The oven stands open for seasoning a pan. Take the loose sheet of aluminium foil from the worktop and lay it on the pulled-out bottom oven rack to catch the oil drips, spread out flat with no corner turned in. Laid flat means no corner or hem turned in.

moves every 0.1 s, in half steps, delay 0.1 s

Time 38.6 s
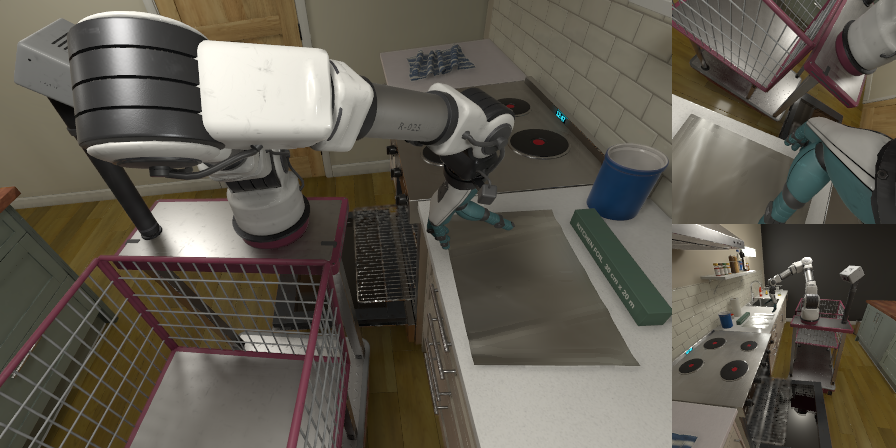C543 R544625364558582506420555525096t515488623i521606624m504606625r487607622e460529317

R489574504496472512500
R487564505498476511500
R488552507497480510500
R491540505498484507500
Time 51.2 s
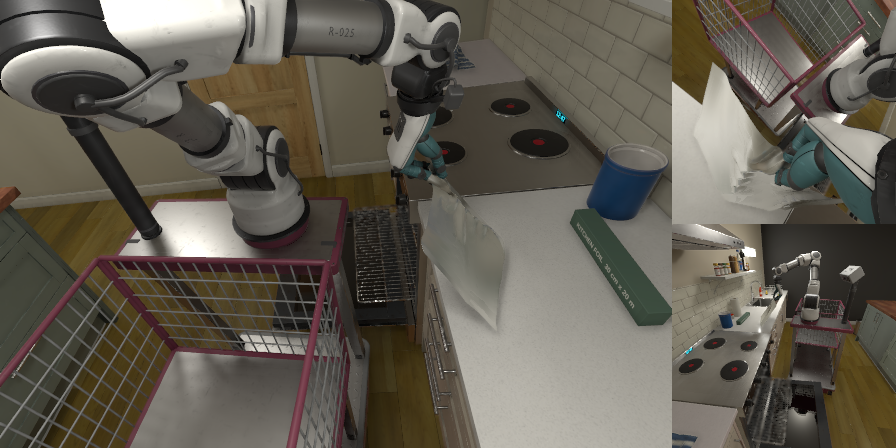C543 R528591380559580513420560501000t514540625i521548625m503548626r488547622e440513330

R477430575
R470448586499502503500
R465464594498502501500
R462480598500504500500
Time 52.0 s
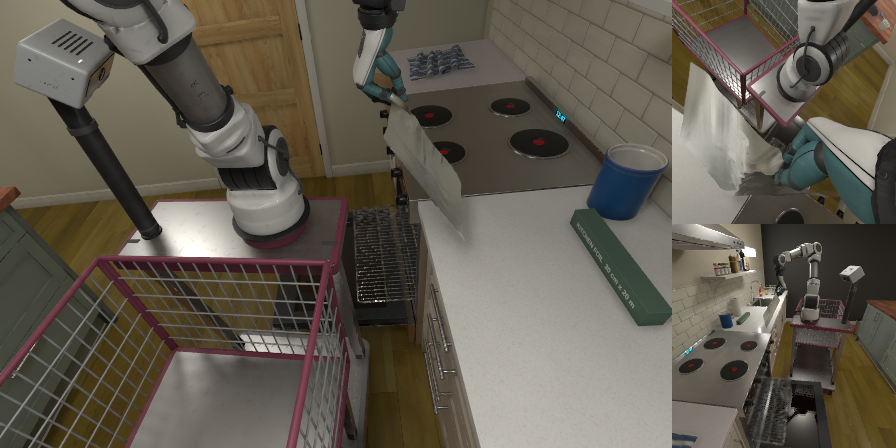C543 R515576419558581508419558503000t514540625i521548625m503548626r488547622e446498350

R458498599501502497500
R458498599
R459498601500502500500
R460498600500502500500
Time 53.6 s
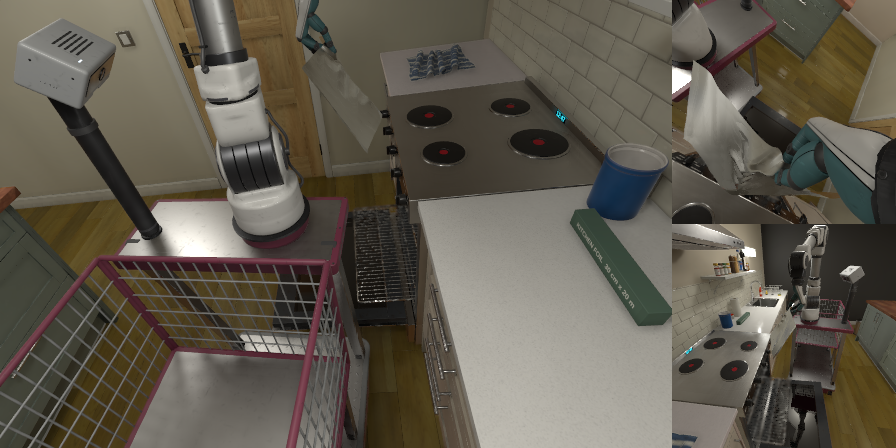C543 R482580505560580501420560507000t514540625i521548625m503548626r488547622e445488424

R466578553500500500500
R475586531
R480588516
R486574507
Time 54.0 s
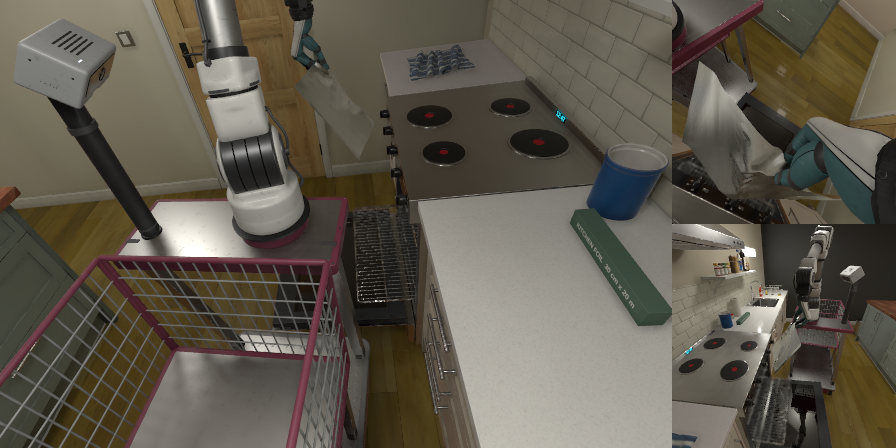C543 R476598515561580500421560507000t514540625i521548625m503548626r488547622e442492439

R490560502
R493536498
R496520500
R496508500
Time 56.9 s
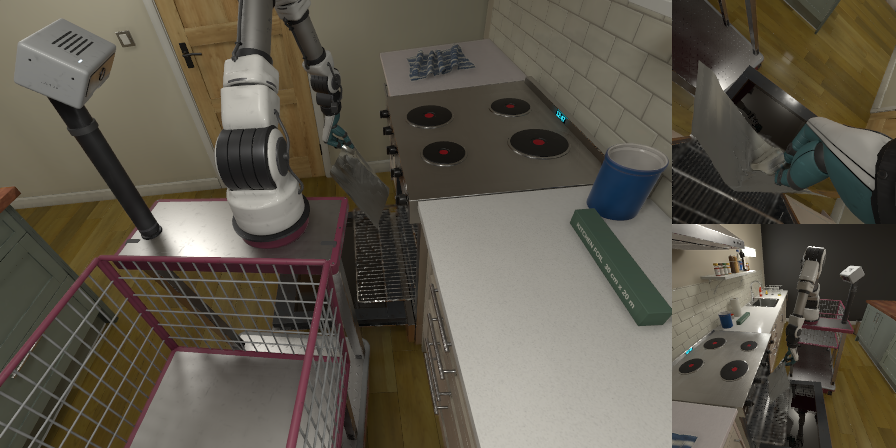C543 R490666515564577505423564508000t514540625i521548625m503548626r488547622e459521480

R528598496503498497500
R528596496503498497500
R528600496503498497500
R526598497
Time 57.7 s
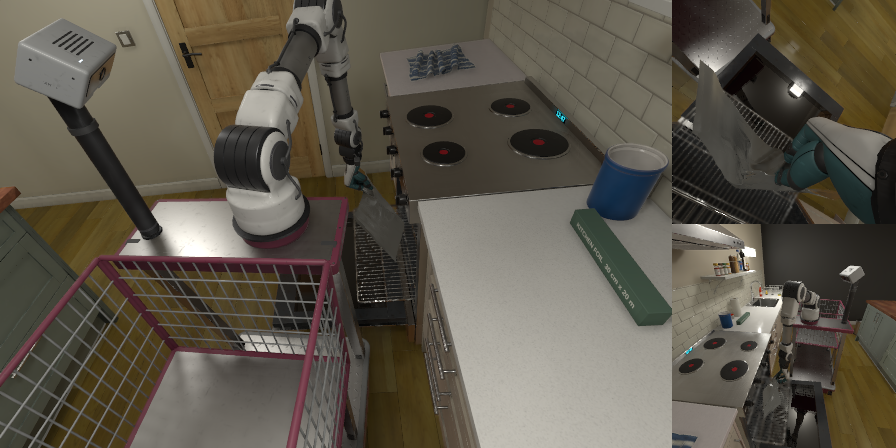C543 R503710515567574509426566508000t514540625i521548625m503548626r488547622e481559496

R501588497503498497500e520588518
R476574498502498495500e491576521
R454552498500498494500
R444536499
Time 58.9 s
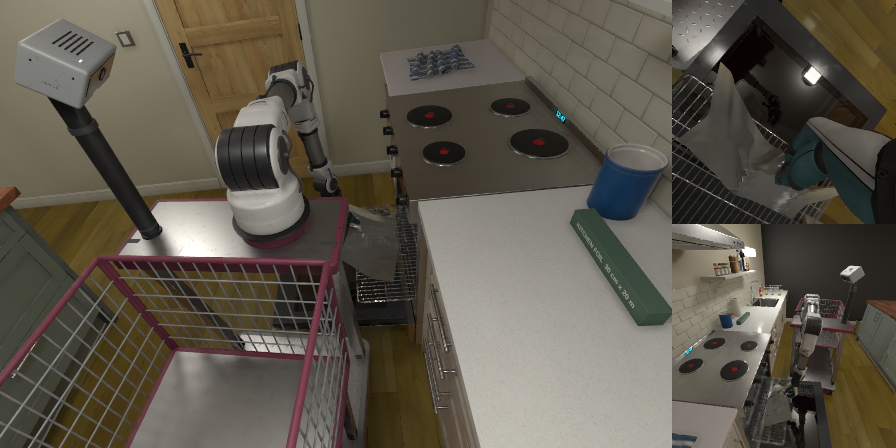C543 R488750515580560508440579507000t514540625i521548625m503548626r488547622e448602507

R542558499500498483500
R551550498499500485500
R555542499500500487500
R557540498500500487500
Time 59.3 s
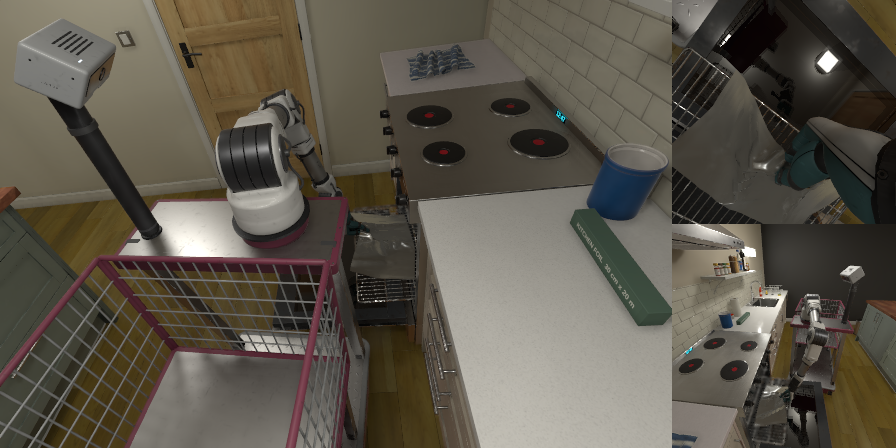C543 R499761515586551508449586506000t514540625i521548625m503548626r488547622e441620504

R551540498500500489500
R542540499498500490500
R533540498499500492500
R525538499501498491500
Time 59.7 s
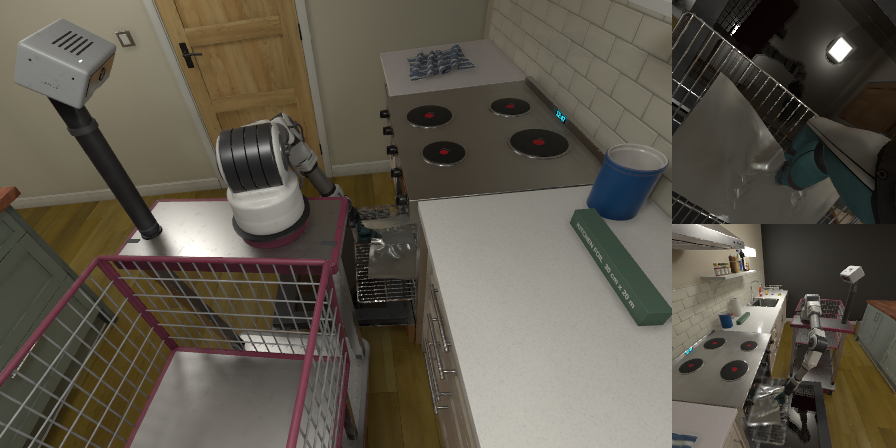C543 R508770515589544507455589505000t514540625i521548625m503548626r488547622e437636498

R516528498
R508518499
R504506500499500498500
hold
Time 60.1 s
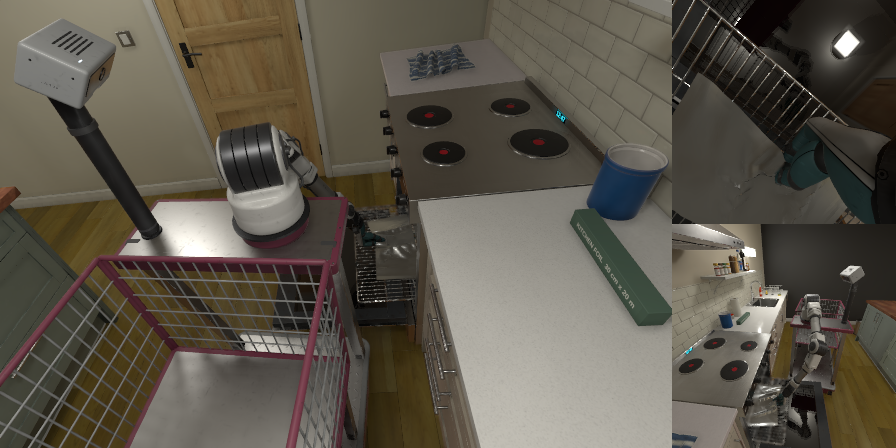C543 R511775514591542508458591505000t514540625i521548625m503548626r488547622e435644493

hold
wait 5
R499496498t502512496i499494498m501497498r500501500
Rt502505498i500502500m501503499r500505500
Rt501498499i500509501m501507499r500508500
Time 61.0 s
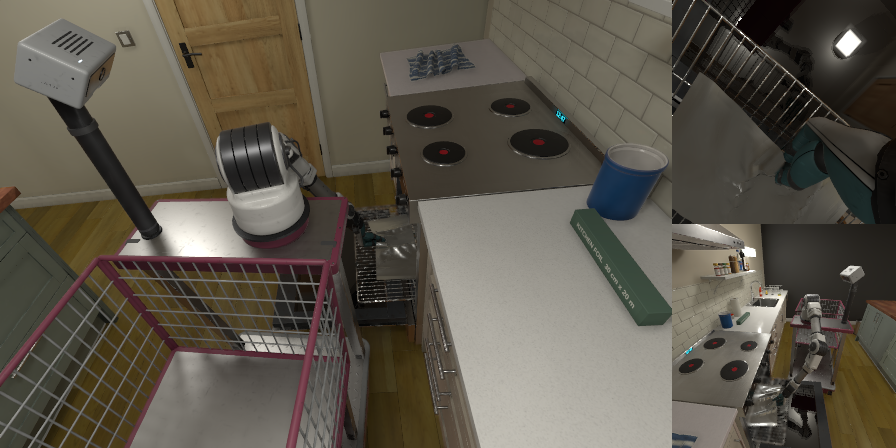C543 R511775514591542508458591505000t514541625i521549625m503549626r488548622e435644493

R500496500t501496500m500507499r500508500
Rt501495500i499506499m500506499r500506500
Ri500502499m500503500
Rm500501500
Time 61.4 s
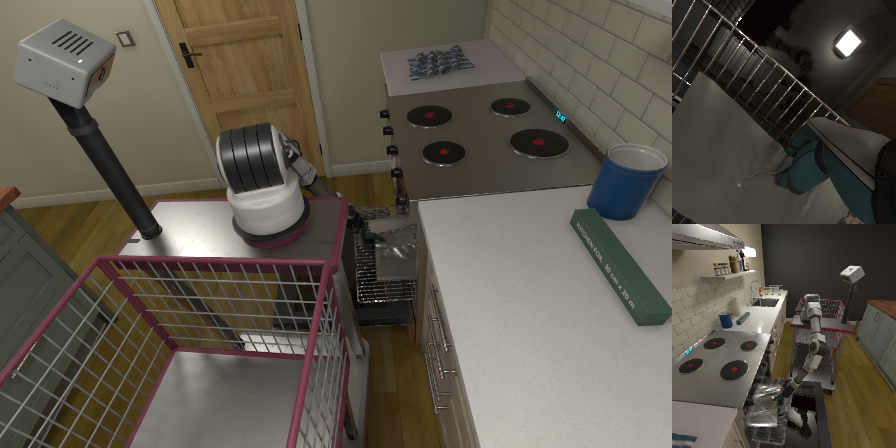C543 R511775514591541508458591505005t515537624i521557625m504557625r488557622e435644493

Rt500497500i500502500m500502500r500503500
R499496498m500502500
R499494498t500497500i500503500m500503500r500503500
R491492499t500496500i500504500m500504500r500503500
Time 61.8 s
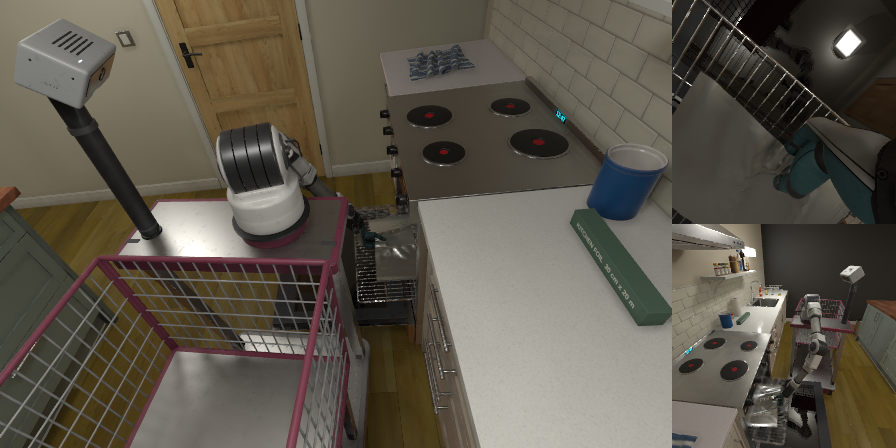C543 R511775514591541508458591505011t515534624i521560625m504560625r488560622e435644493

R481492501r500503500
R464490501t500496500i500504500m500504500r500504500
R449488500
R450484497500502504500t500495500i500505500m500505500r500505500
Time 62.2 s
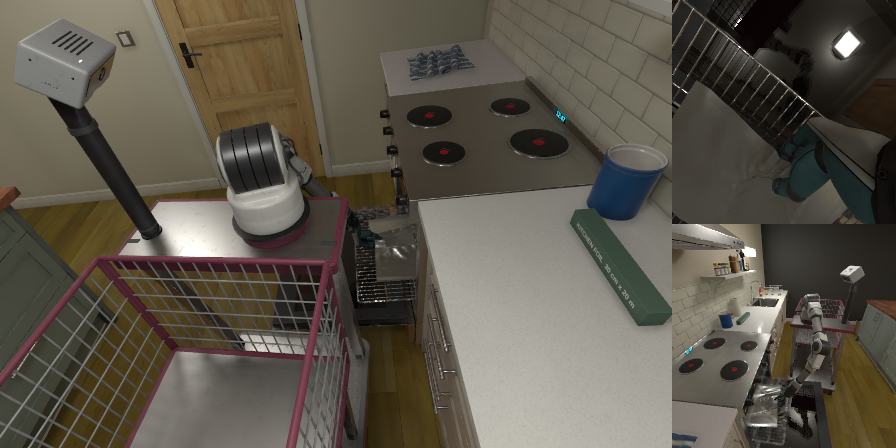C543 R504773515591542508458591505020t515529624i521564625m504564625r488565622e428642493

R460480496499502509500t500497500i500503500m500503500r500503500
R489472493494504517500t500495500i500505500m500505500r500505500
R520464490490506529500i500503500m500503500r500503500
R543468490490506531500t501494500i500505500m500505500r500505500
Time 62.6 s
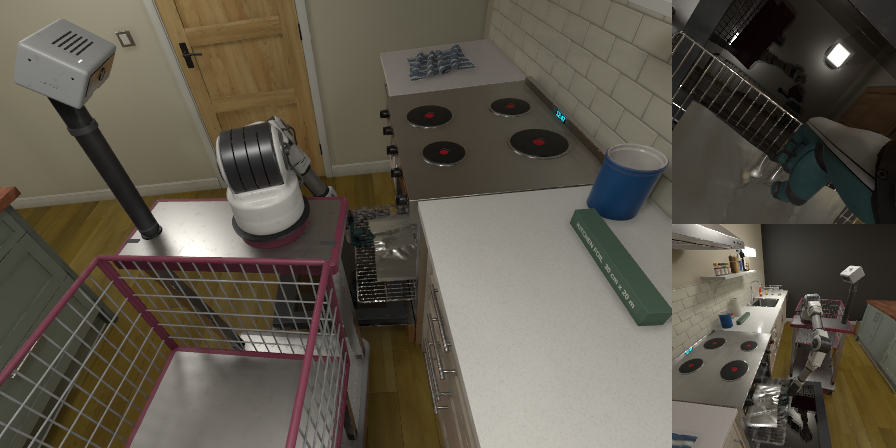C543 R501769513585553504447585502030t514524624i521570625m504570625r488570622e441628501

R553476493493506526500t501497500i500503500m500503500r500503500
R549492494496504517500t500495500i500505500m500505500r500505500
R546506498t500497500i500503500m500503500r500503500
R531520497499502503500t500497500r500503500
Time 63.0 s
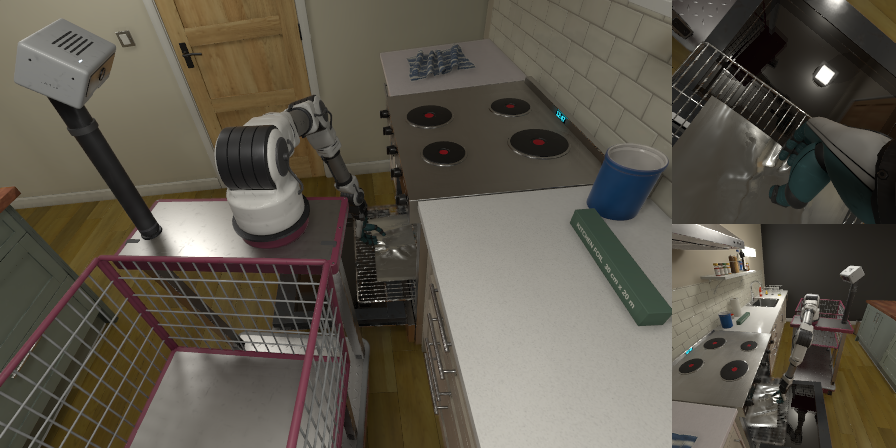C543 R510768512577564500436577501041t515519624i521575625m504575625r488575622e464622501

R516526498r500501500
R506526500
R502522499
R500512500
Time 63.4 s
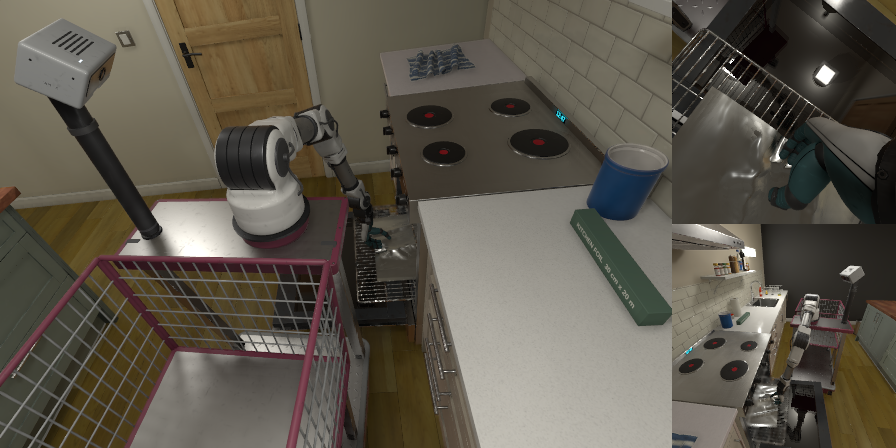C543 R513774512576564499436576501042t515518624i521575625m504575625r488576622e465629499

hold
R498498501
hold
hold
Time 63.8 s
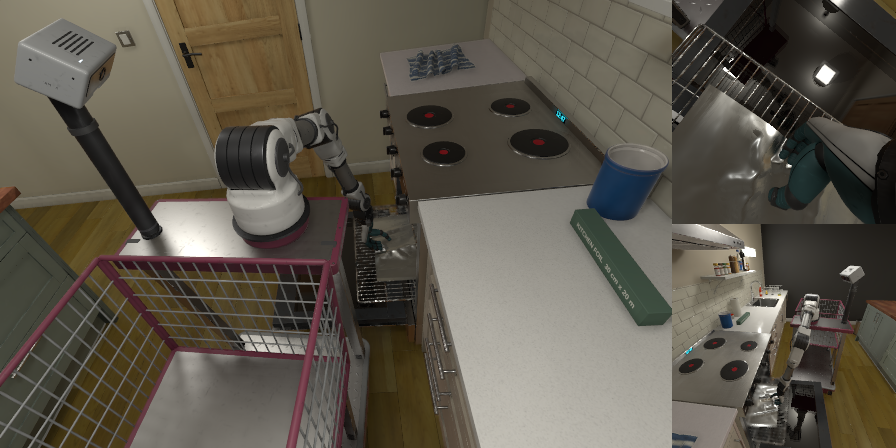C543 R513775512576564499436577501042t515518624i521575625m504575625r488576622e465630498

hold
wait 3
R500486500t500499500i500501500m500501500r500501500
R499474498t500497500i500503500m500503500r500503500
R496456500
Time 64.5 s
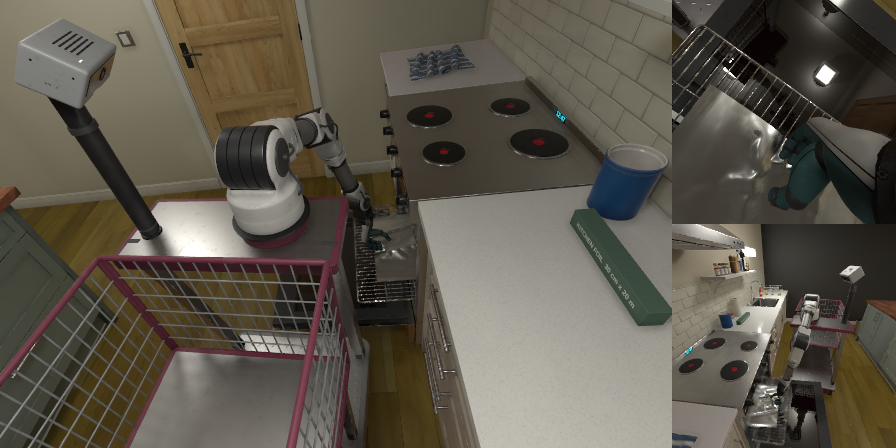C543 R513773512577564499436577501043t515518624i521576625m504576625r488577622e465628499

R487442499t500496500i500505500m500505500r500504500
R468432501
R451430499t500495500i500505500m500505500r500505500
R434434499
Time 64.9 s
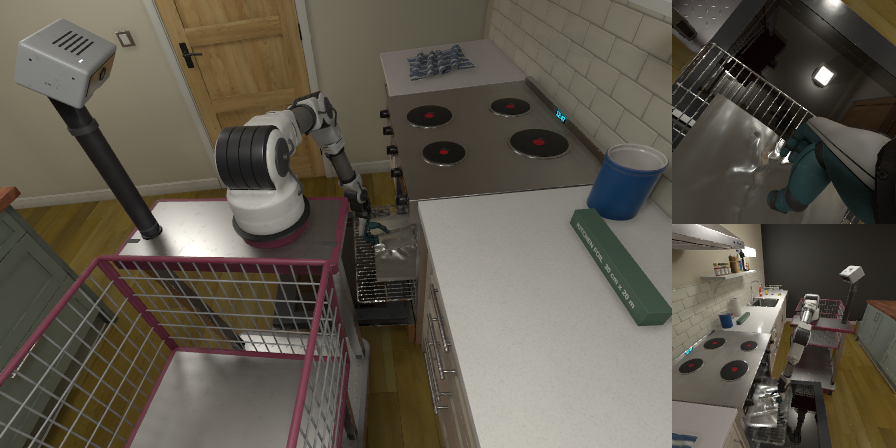C543 R508761512577564499436577501053t515513624i521581625m504581625r488581622e462613504

R423436501t500495500i500505500m500504500r500505500
R421440500t500496500m500504500
R425442498t500495500i500504500m500504500r500504500
R432448500
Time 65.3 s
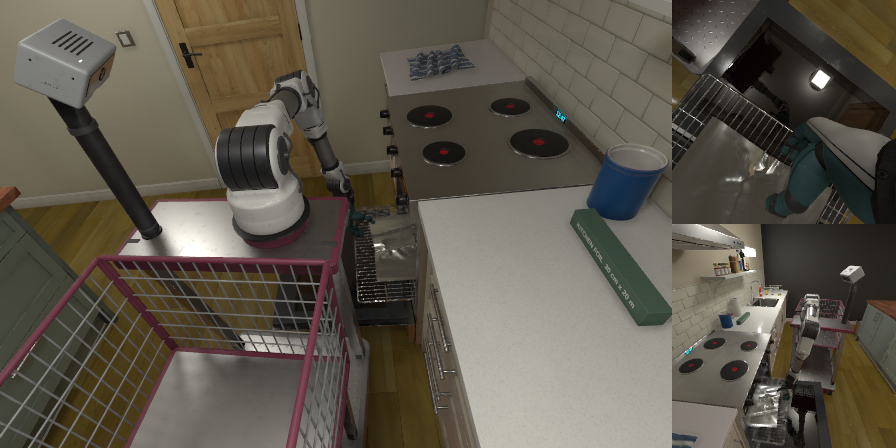C543 R492748512576564499436576501063t515508624i521586625m504586625r488587622e449599507

R442456500i500502500m500502500r500503500
R460468500
R477480500
R489490498
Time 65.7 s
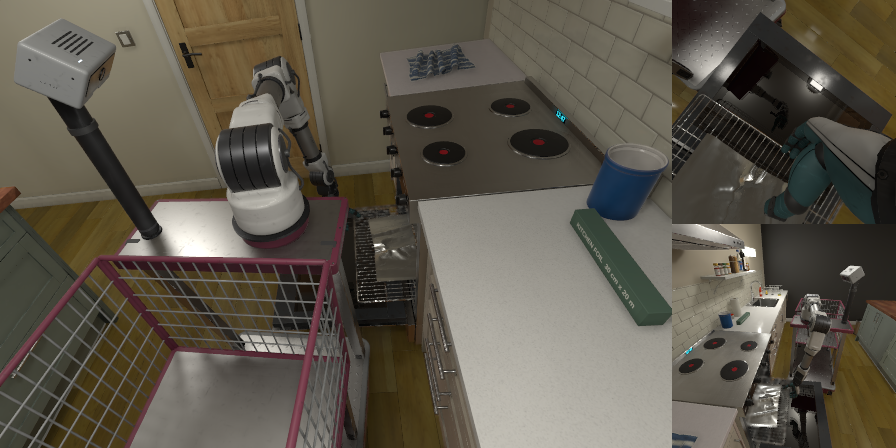C543 R482740512577564499436577501068t515505624i521588625m504589625r487590622e440592508

R496494500
hold
hold
hold
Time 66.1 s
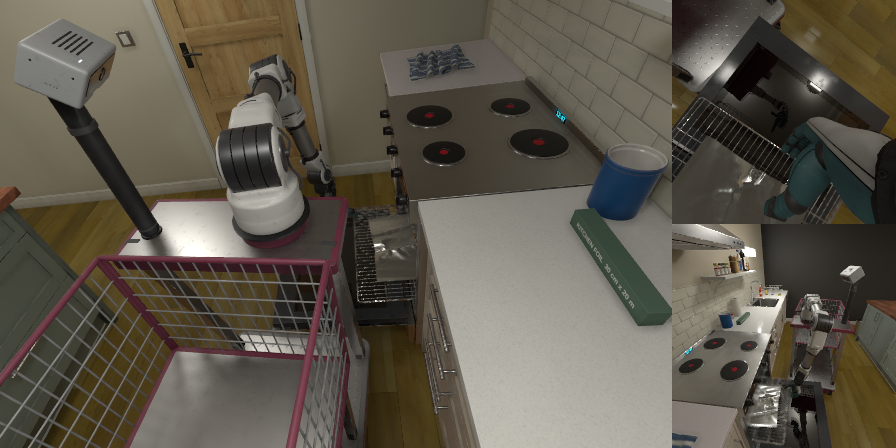C543 R480740512577564499436577501068t515505624i521588625m504589625r487590622e439592508

hold
R502498499
hold
hold
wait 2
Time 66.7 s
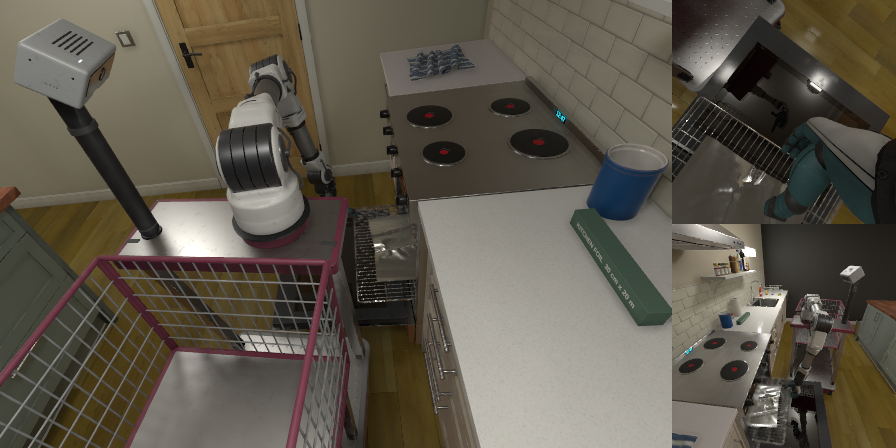C543 R481740512577564499436577501068t515505624i521588625m504589625r487590622e440592508

hold
hold
hold
hold
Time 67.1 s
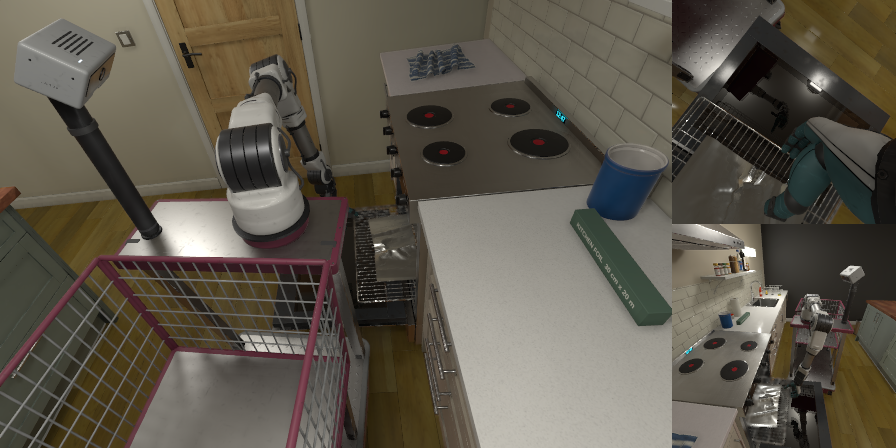C543 R481740512577564499436577501068t515505624i521588625m504589625r487590622e440592508

hold
hold
hold
hold
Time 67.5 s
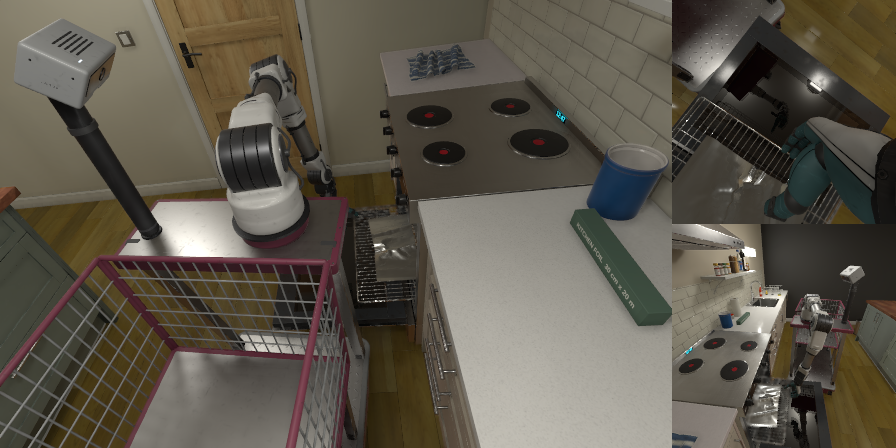C543 R481740512577564499436577501068t515505624i521588625m504589625r487590622e440592508

done
